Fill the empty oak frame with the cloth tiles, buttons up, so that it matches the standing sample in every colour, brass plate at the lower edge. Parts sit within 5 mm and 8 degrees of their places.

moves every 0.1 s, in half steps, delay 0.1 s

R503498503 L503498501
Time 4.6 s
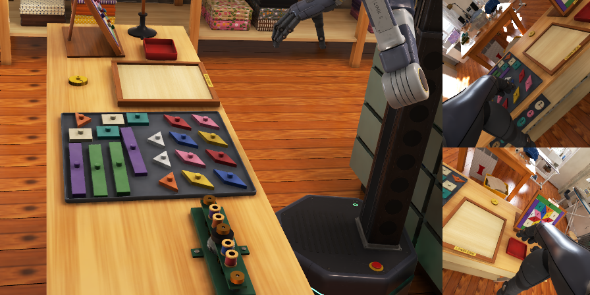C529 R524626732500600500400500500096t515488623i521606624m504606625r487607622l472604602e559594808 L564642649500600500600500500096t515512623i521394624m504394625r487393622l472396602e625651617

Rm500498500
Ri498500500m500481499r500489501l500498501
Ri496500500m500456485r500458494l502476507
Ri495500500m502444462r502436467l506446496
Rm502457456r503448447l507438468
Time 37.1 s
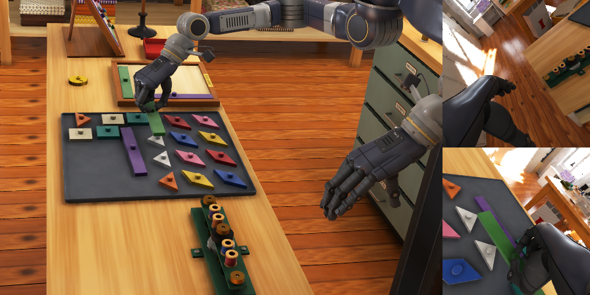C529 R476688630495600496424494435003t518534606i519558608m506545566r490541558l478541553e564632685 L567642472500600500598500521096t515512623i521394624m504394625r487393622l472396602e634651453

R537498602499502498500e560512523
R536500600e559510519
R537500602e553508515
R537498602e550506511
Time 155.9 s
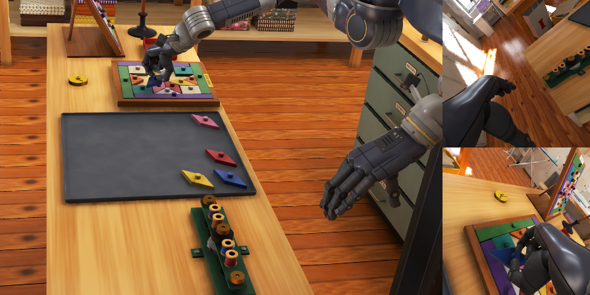C529 R474690682496600504429495570002t518534606i519558608m506544565r490542558l478541553e566613688 L567642472500600500598500521096t515512623i521394624m504394625r487393622l472396602e634651453

R483500552503536501500
R485502545502536499500
R487506540500534500500
R491510532500534500500e463512476
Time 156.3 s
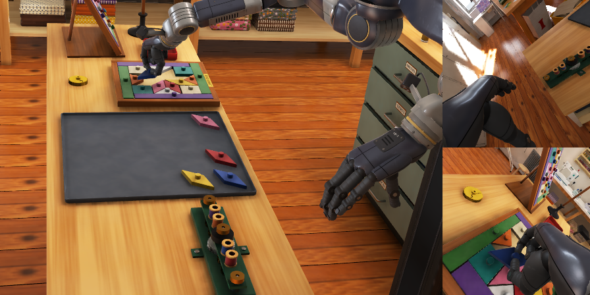C529 R470690693497600505450494586002t518534606i519558608m506544565r490542558l478541553e560616685 L567642472500600500598500521096t515512623i521394624m504394625r487393622l472396602e634651453

R493512525502534499500e464510472
R496516514503526501500
R500520506500516500500
R503512501500508500500
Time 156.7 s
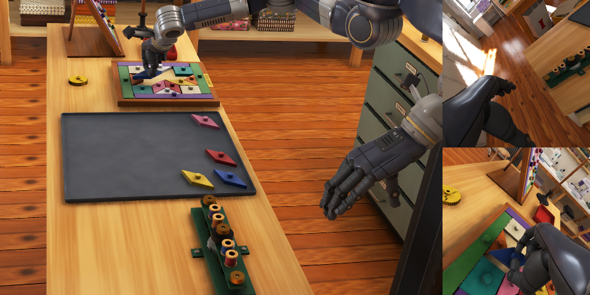C529 R469694698498600506470494595002t518534606i519558608m506544565r490542558l478541553e553619680 L567642472500600500598500521096t515512623i521394624m504394625r487393622l472396602e634651453

R502502499
hold
hold
R505504503502498499500
R508512504
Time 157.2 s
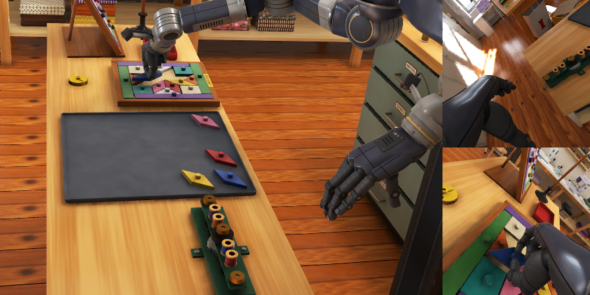C529 R469695698498600506472494596002t518534606i519558608m506544565r490542558l478541553e552621679 L567642472500600500598500521096t515512623i521394624m504394625r487393622l472396602e634651453

R507514502
R504512501
R503510501
R502510499
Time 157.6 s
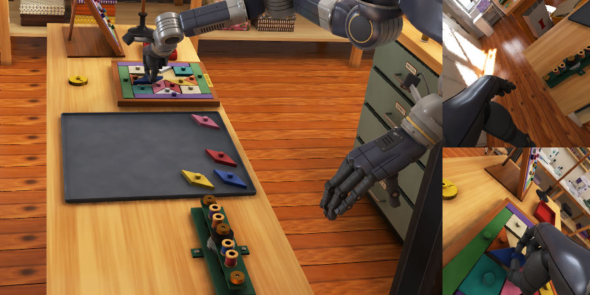C529 R470698699499600506471494596002t518534606i519558608m506544565r490542558l478541553e552622679 L567642472500600500598500521096t515512623i521394624m504394625r487393622l472396602e634651453

R499508496
R499504496500502500500
R499500496
R499500496
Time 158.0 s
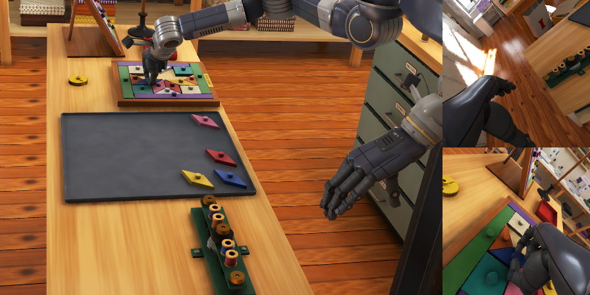C529 R469700698499600506472494596002t518534606i519558608m506544565r490542558l478541553e552624678 L567642472500600500598500521096t515512623i521394624m504394625r487393622l472396602e634651453

hold
hold
Rt500502499i500497499
Rt500501500i500499500
Rt500499500i500501500
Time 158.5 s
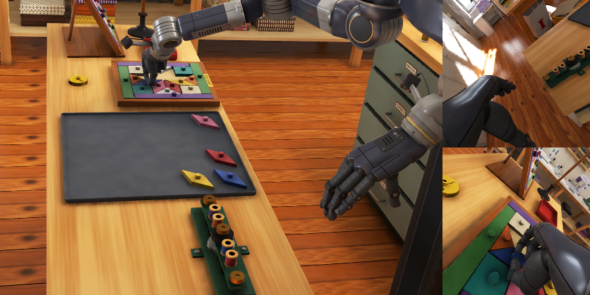C529 R469700698499600506472494596003t517534606i519558608m506544565r490542558l478541553e551624678 L567642472500600500598500521096t515512623i521394624m504394625r487393622l472396602e634651453

Rt500497500i500502499
Rt500497501i500502500
Rt500498500
R502496499t500496500i500503500
R502486499t500496501i500503500
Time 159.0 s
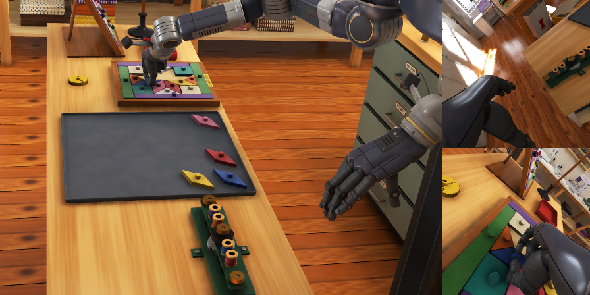C529 R469700698499600506472494596006t517531606i519561608m506545565r490542558l478541553e551624678 L567642472500600500598500521096t515512623i521394624m504394625r487393622l472396602e634651453

R502474499501498502500t500498500i499504500m500500502r500500502l500499501
R506460492500488500500i499502500m500499505r500499504l501498503e515470514
R513454481500478500500t500501500m500500506r500499504l500499502e526462523
R521462462500472500500m500500505r500499505l500500502e533466525
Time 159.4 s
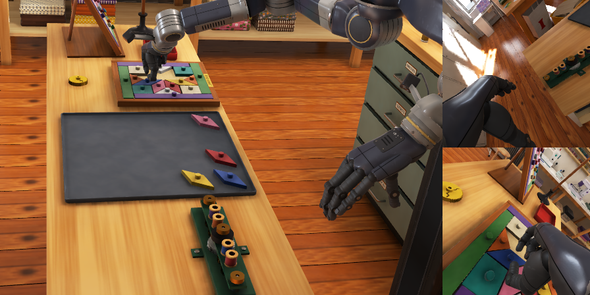C529 R469694696498600506466493594010t517529606i518564608m506544569r490541561l479540555e553620680 L567642472500600500598500521096t515512623i521394624m504394625r487393622l472396602e634651453

R528474443500466500500m500500504r500499503l500500502e535472524
R533486433498464501500m500500502r500500502e537480524
R536496428498464501500m500500502r500500502l500500502e536482520
R535500426500464500500m500500501l500500502e528484514
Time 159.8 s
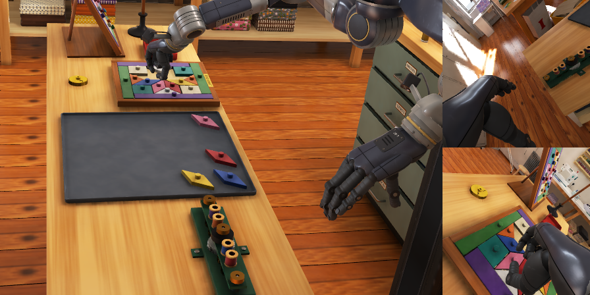C529 R475689684496600505444493582010t518529606i518564608m506544573r490540565l478539557e561614686 L567642472500600500598500521096t515512623i521394624m504394625r487393622l472396602e634651453

R537500425499464498500e528488514
R536498428499464498500e525490513
R536500428498464501500l501500501e519492508
R535500426498462501500e519492508
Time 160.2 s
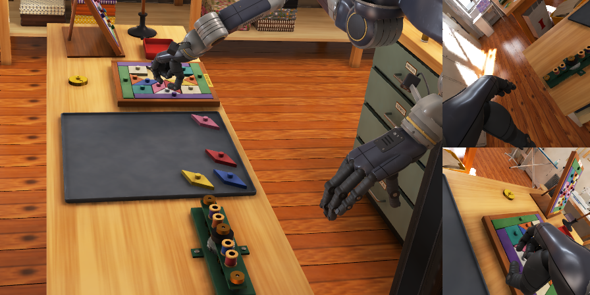C529 R483689667495600505423493564010t518529606i518564608m506544574r490540566l478539559e567611689 L567642472500600500598500521096t515512623i521394624m504394625r487393622l472396602e634651453

R535498426500462500500e514492506
R535498426500464500500e507494502
R536500428500464500500e504494501
R536500428499464498500e505498503
